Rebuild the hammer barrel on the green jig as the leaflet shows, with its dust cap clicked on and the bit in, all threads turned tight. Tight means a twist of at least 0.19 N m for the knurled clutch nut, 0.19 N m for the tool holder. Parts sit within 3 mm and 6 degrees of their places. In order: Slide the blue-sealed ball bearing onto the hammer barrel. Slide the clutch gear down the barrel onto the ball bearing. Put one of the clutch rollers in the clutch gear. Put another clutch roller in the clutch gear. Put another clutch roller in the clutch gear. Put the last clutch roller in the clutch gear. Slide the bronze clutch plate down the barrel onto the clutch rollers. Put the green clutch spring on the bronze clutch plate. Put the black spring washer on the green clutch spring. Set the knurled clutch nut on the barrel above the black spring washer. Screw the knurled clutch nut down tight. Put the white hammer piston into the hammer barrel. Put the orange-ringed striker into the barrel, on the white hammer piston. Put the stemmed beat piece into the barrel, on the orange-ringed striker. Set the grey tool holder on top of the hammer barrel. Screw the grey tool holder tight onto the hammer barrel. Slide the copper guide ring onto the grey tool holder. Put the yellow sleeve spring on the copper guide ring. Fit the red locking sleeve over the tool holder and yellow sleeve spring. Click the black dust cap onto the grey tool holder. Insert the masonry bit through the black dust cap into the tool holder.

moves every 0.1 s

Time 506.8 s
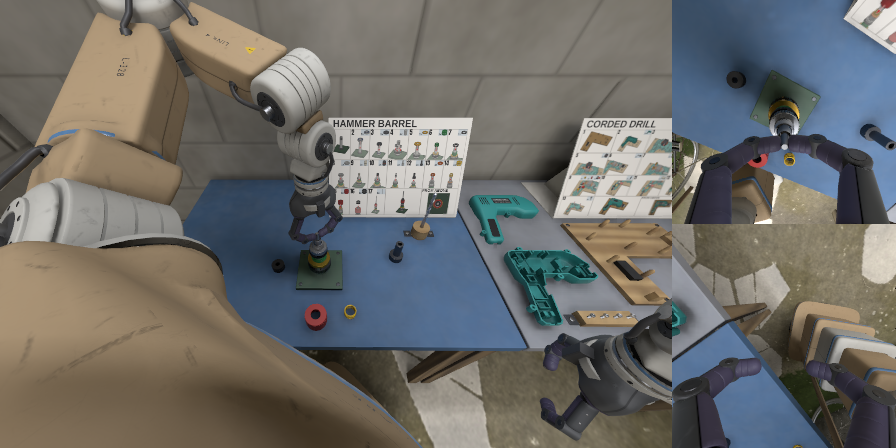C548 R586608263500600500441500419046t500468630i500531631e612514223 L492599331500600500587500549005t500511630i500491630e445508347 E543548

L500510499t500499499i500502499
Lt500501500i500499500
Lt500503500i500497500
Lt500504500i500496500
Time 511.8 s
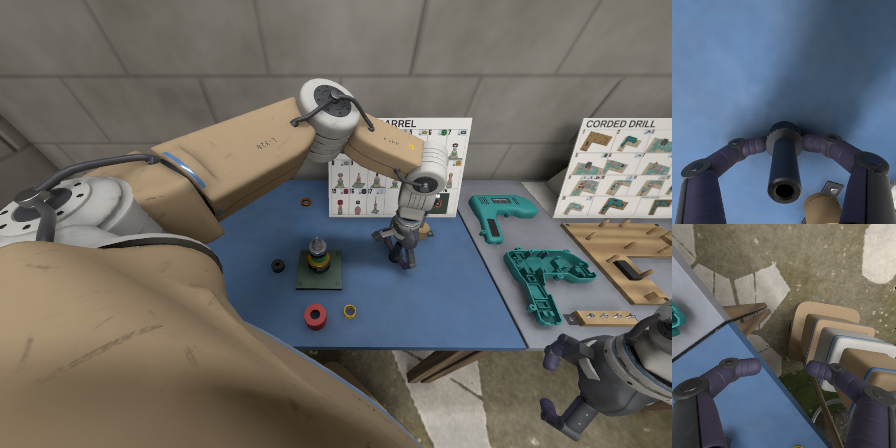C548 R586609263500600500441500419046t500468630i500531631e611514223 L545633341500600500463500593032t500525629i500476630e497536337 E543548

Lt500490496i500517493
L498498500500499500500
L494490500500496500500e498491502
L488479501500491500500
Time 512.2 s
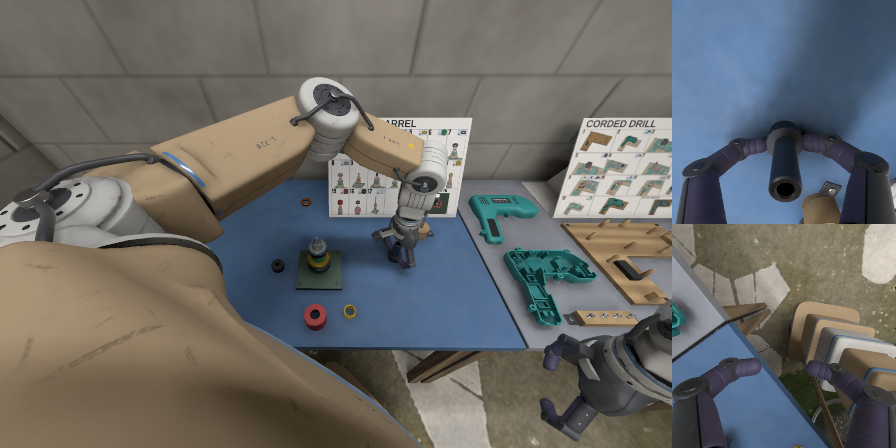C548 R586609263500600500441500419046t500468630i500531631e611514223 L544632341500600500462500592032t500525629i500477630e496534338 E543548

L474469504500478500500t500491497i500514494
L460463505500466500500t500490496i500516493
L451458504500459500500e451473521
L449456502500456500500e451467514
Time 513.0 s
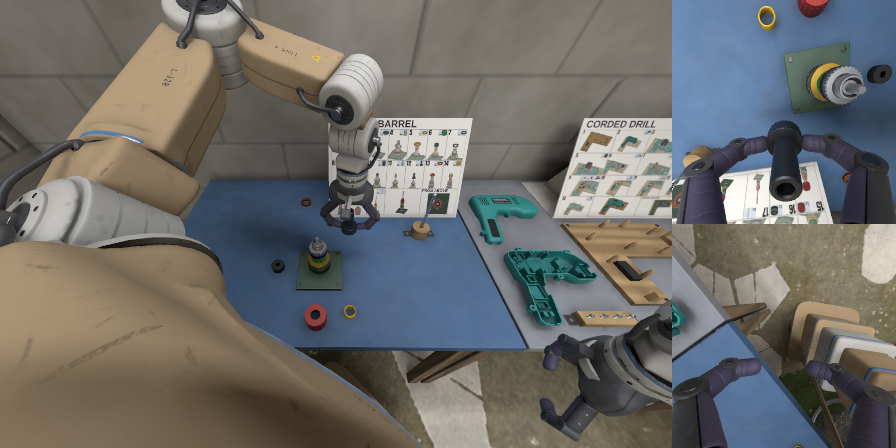C548 R586609263500600500441500419046t500468630i500531631e612514223 L508599340501600501400501506032t500525630i500477630e458510347 E543548

L454469475499456501500e459476490
L460484475499461501500e467486492
L474502482499474501500e483499498
L489514491499488501500e499508503
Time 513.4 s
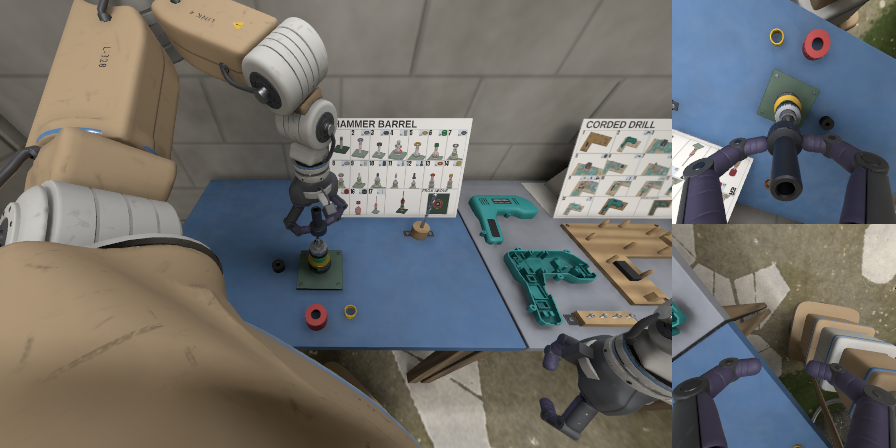C548 R586609263500600500441500419046t500468630i500531631e612514223 L493591332501600501410501456032t500525630i500477630e443504345 E543548

L497512496
hold
hold
hold
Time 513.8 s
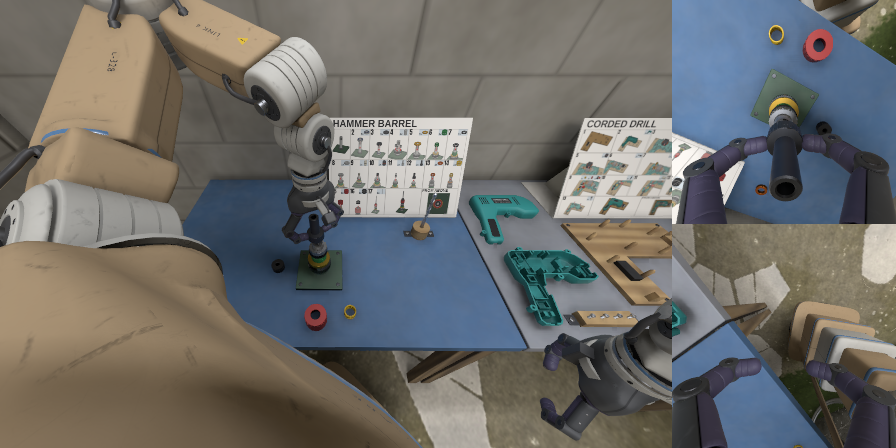C548 R586608263500600500441500419046t500468630i500531631e612514223 L491596331500600500413500451032t500525630i500477630e444506345 E543548

hold
hold
L501498499
L502498498
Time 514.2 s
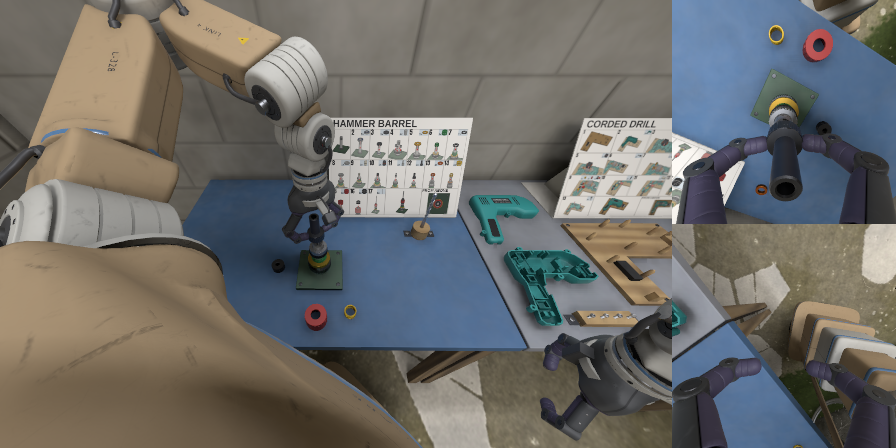C548 R586608263500600500441500419046t500468630i500531631e612514223 L492596331500600500413500451032t500525630i500477630e444506345 E543548

L501498498
hold
hold
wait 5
L500501498
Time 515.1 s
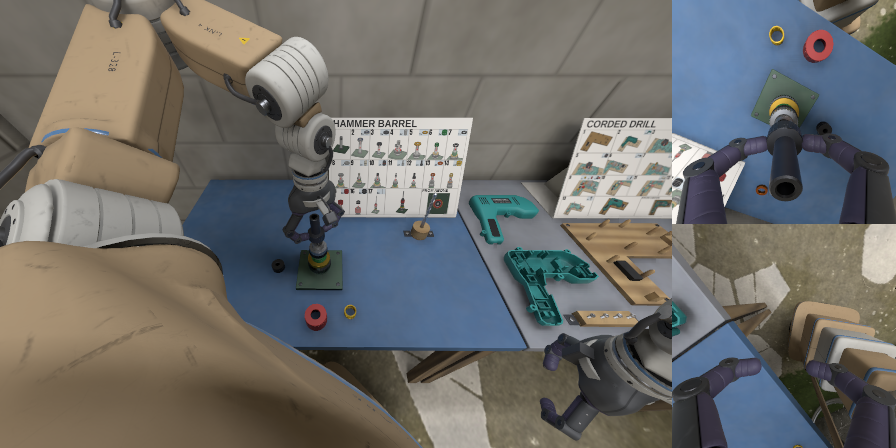C548 R586608263500600500441500419046t500468630i500531631e612514223 L492596331500600500413500451032t500525630i500477630e444506345 E543548

L501504498
L501506498
L500507499
L499507499
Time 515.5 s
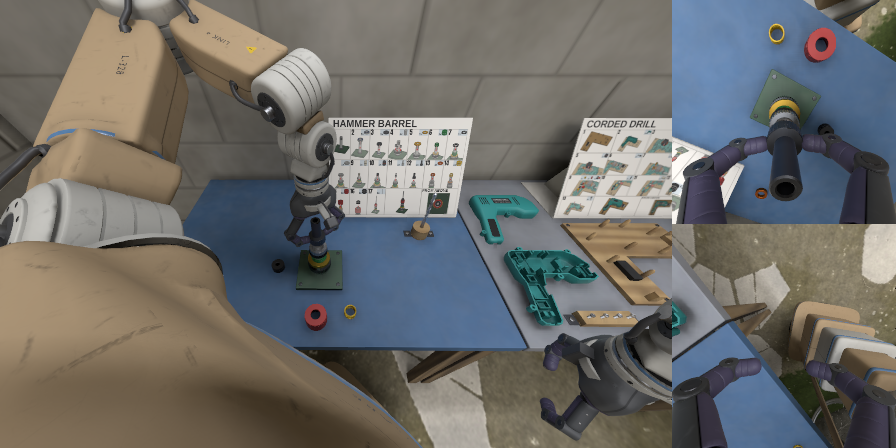C548 R586608263500600500441500419046t500468630i500531631e612514223 L492599331500600500413500451032t500525630i500477630e445507346 E543548

L500505498
L500503498
L500501498
L500501498
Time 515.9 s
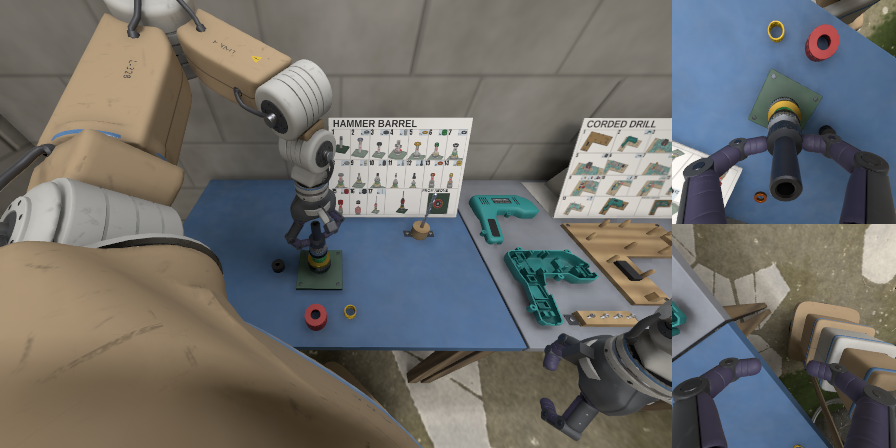C548 R586608263500600500441500419046t500468630i500531631e612514223 L492601331500600500413500451032t500525630i500477630e446509347 E543548

L500501498
L500502499
L500501499
L500500498
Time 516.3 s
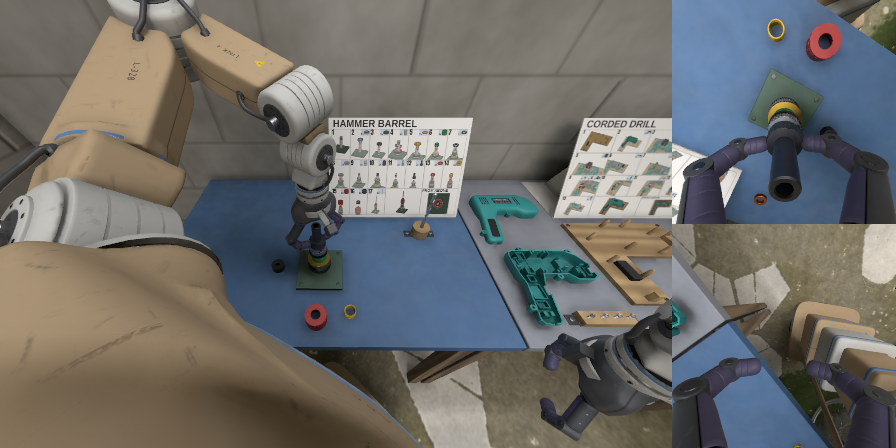C548 R586608263500600500441500419046t500468630i500531631e612514223 L492602331500600500413500451032t500525630i500477630e447510347 E543548

L500499498
hold
hold
L500499498500524500500t500488495i500518492
L500499498500547500500i500519491e502499500
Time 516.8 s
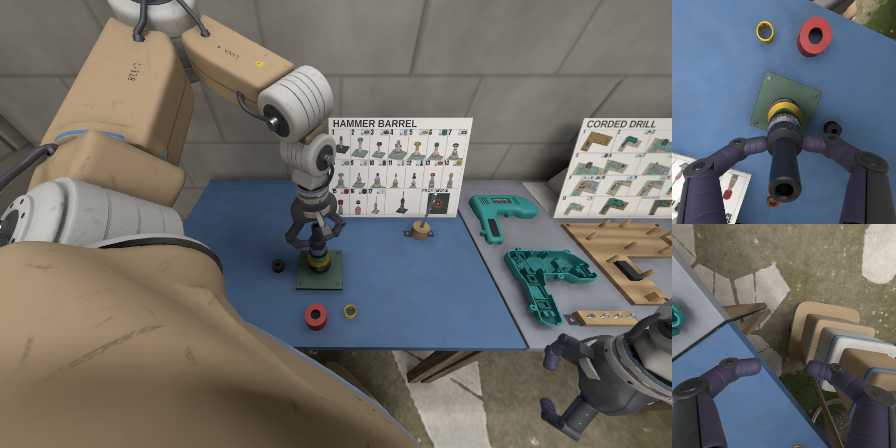C548 R586608263500600500441500419046t500468630i500531631e612514223 L492603331500600500407500463032t500525629i500477630e447510348 E543548

L500499498500557500500
L500499498500558500500
L500499498500559500500e503500499
L500499498501558500500
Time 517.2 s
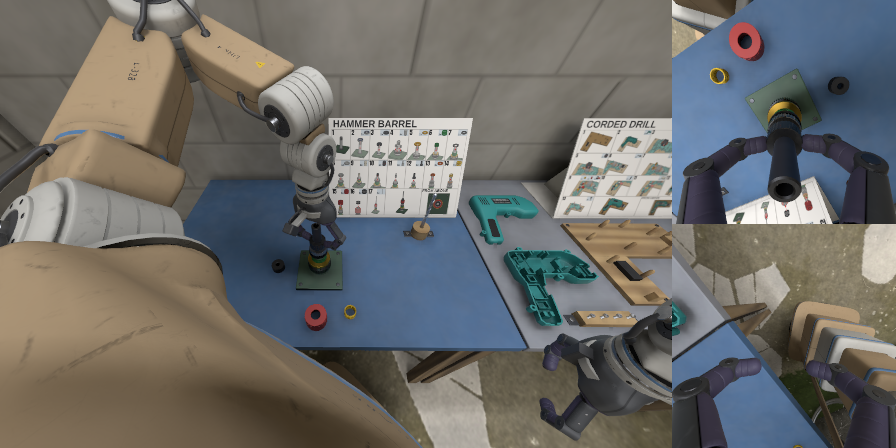C548 R586609263500600500441500419046t500468630i500531631e612514223 L492603331500600500416500555032t500525629i500477630e447510347 E543548

L499499498501559500500
L499499499500558500500e503501499
L500499499500559501500
L500499499501558500500
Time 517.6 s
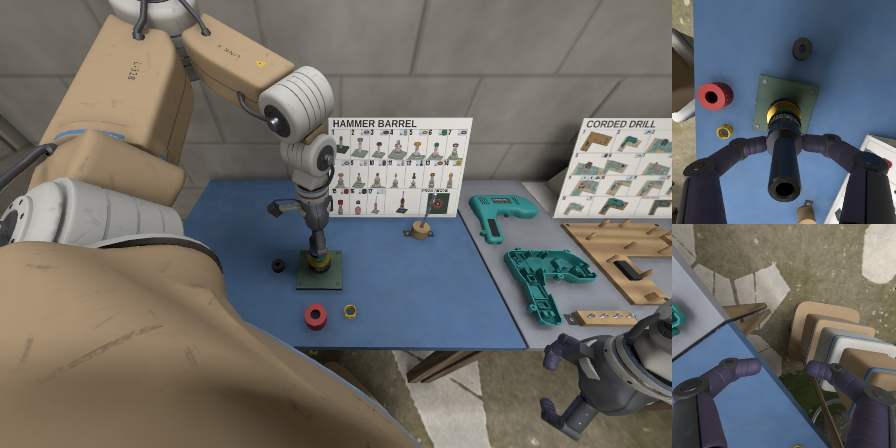C548 R586608263500600500441500419046t500468630i500531631e612514223 L492603331500600500476500597032t500525629i500477630e447509347 E543548

L500499499500559500500e502499500
L500499499500558500500
L500499499501559500500
L500499499501559500500e501500500
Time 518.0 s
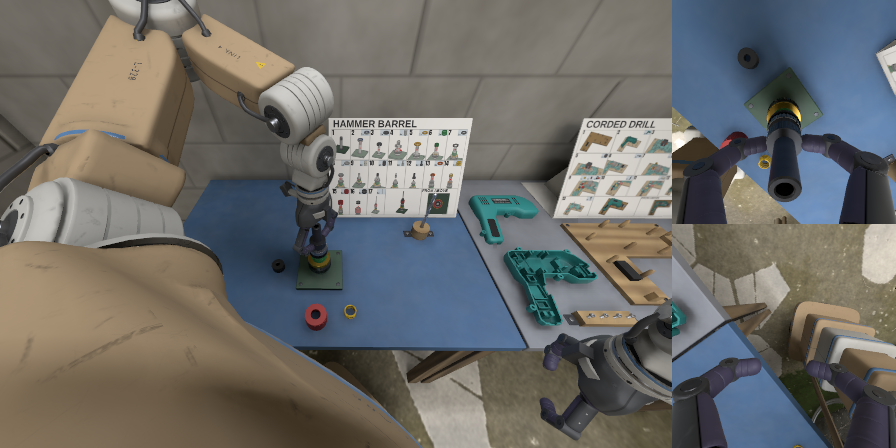C548 R586609263500600500441500419046t500468630i500531631e612514223 L492603331500600500567500574032t500525629i500477630e447509348 E543548

L500499499500558500500
L500499499500558500500e501499500
L500499499500559500500
L500499499500558500500
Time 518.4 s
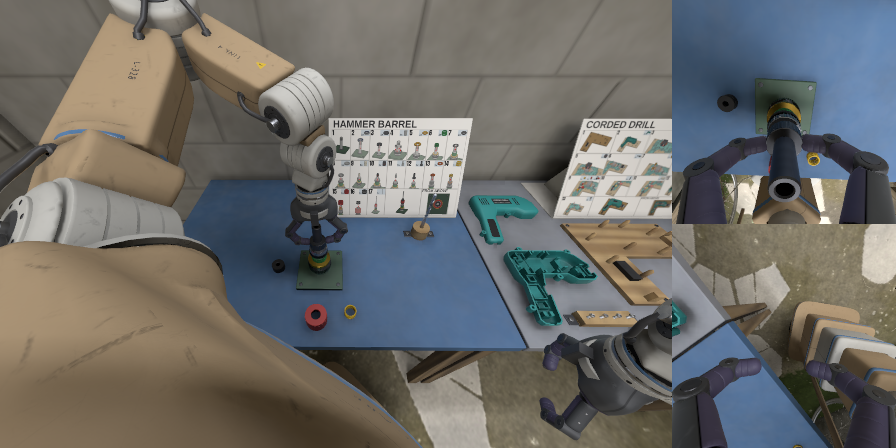C548 R586609263500600500441500419046t500468630i500531631e612514223 L492603331500600500600500499031t500525629i500477630e447509347 E543548

L500499499500559500500e502500499
L500499499500559500500
L500499499500558500500
L500499499500558500500e502500500
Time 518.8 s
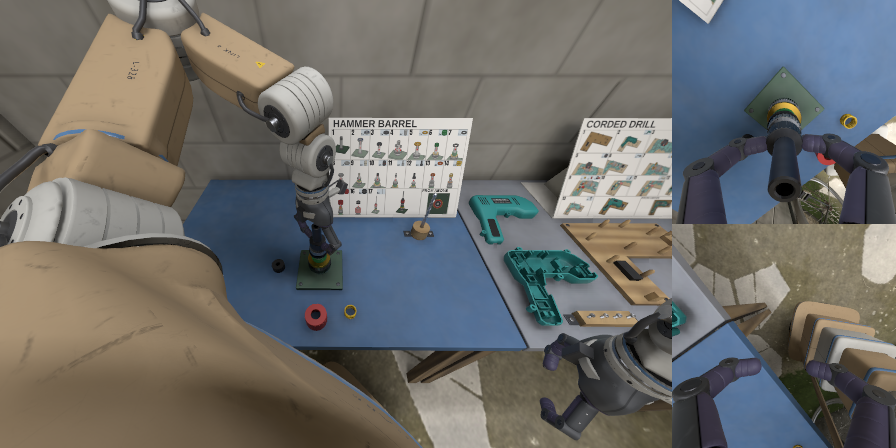C548 R586608263500600500441500419046t500468630i500531631e612514223 L492603331500600500571500430031t500525629i500477630e447509347 E543548

L500499499500558500500
L500500498500559500500t500491496i500515494
L500500498500558500500t500497499i500505499e502500500
L500499498500555500500t500501500i500499500
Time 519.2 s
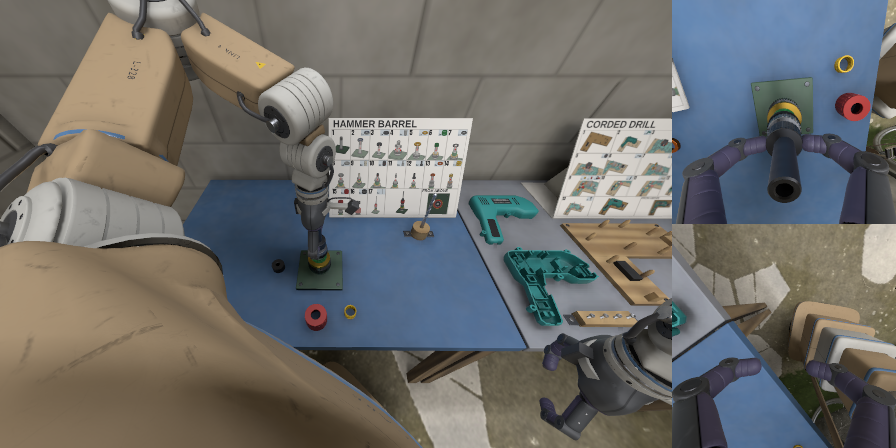C548 R586609263500600500441500419046t500468630i500531631e612514223 L492603331500600500484500401033t500525629i500476631e447509347 E543548

L500499498500535500500t500503500i500497500
L500500498500509500500t500504500i500497500
L500499499500478500500
L500498499500454500500e502499499
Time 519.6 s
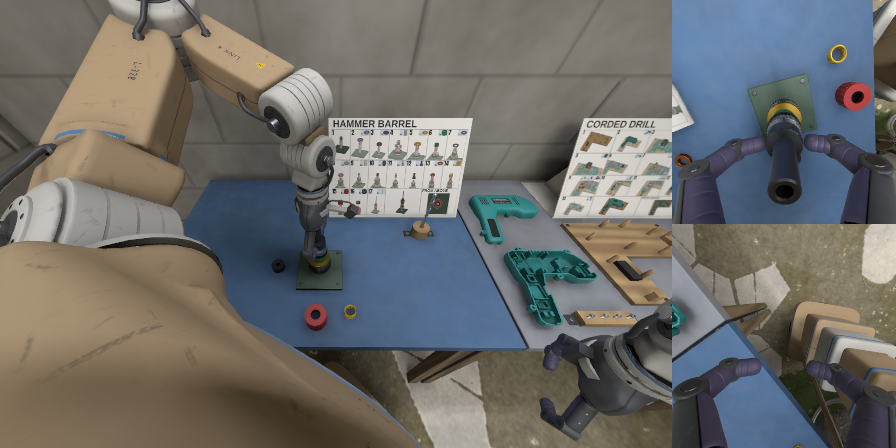C548 R586609263500600500441500419046t500468630i500531631e612514223 L492603331500600500487500401040t500529630i500473631e447509347 E543548

L500498498500443500500i500498500
L499498498500440500500
L499498498500441500500e502500500
L500499498500441500500
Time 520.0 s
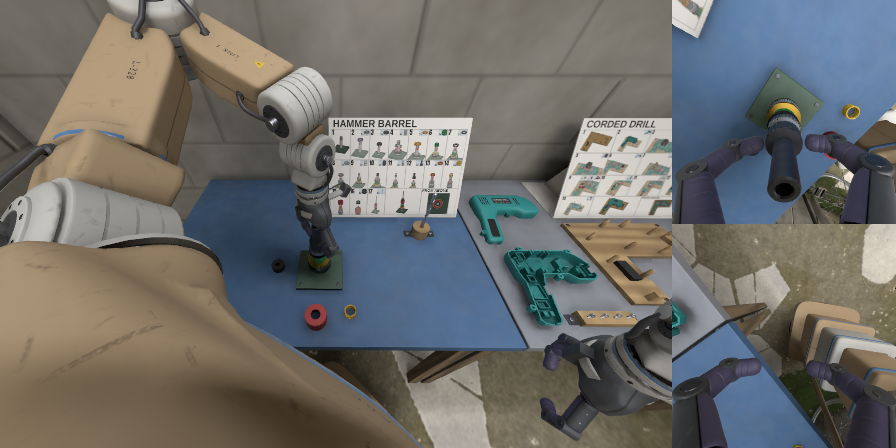C548 R586608263500600500441500419046t500468630i500531631e612514223 L492603331500600500568500427042t500530630i500472631e447509347 E543548

L500499499500441500500
L500499499500441500500e502500500
L500498499500440500500
L500498498500440500500
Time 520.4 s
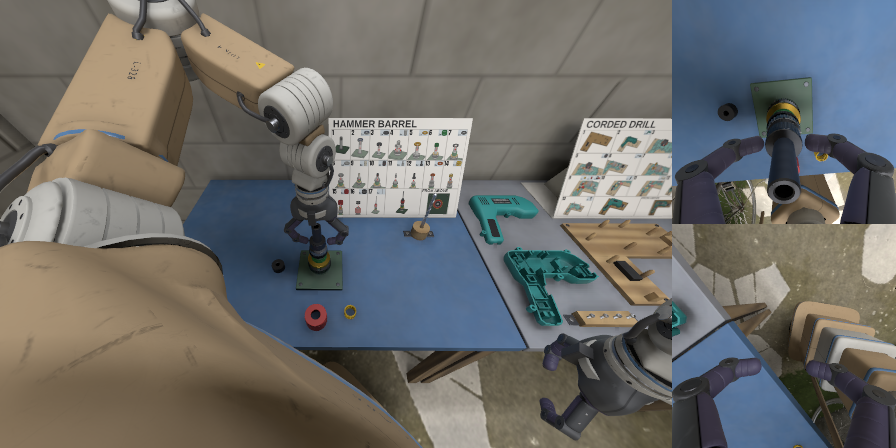C548 R586609263500600500441500419046t500468630i500531631e612514223 L492603331500600500600500505042t500530630i500472631e447509347 E543548

L500499498500439500500e502500500
L500499498500441500500
L500498499500441500500
L500498499500440500500
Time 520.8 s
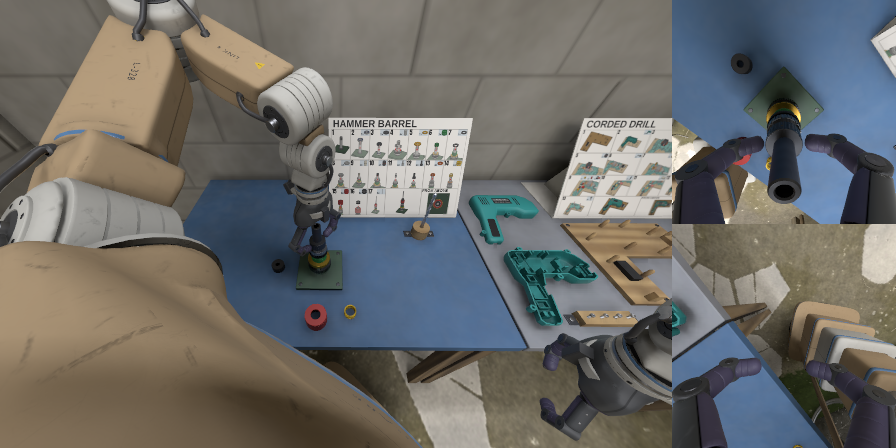C548 R586608263500600500441500419046t500468630i500531631e612514223 L492603331500600500560500580042t500530630i500472631e446510347 E543548

L500498498500439500500e504499499
L500499498500440500500
L500499498500440500500
L500499499500441500500e502500500
